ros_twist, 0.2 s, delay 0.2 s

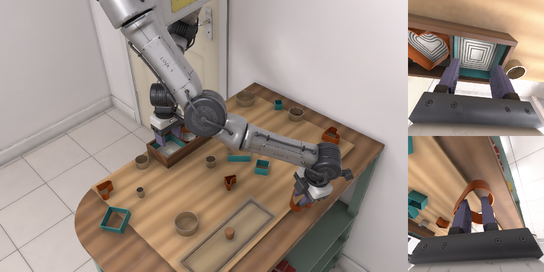R 520 -93 78, -22 3 -98, 84 -50 -21, 21. L 37 -124 88, 0 -1 -100, -16 -99 1, 56. Base. Camera 720 -802 928, -46 59 -66, 81 59 -3

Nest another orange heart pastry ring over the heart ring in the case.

right_twist: {linear: {x: -0.120, y: 0.013, z: 0.015}, angular: {x: -0.01, y: -0.08, z: 0.10}}
right_gripper: {position: 0.022}
left_twist: {linear: {x: 0.175, y: 0.157, z: 0.005}, angular: {x: -0.01, y: 0.00, z: 0.32}}
left_gripper: {position: 0.081}
cmd_vel: {linear: {x: 0.000, y: 0.000}, angular: {z: 0.00}}
